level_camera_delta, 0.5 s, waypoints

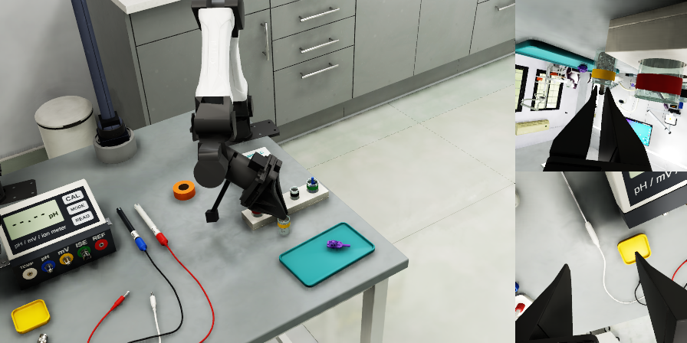R -537 727 775, 3 100 -2, 96 -3 29, 75. L -1 805 934, 83 52 -21, 25 -1 97, 10. Camera 854, -4 60 80, 100 6 0

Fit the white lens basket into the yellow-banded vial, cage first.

R500500500 L492460506501500501522
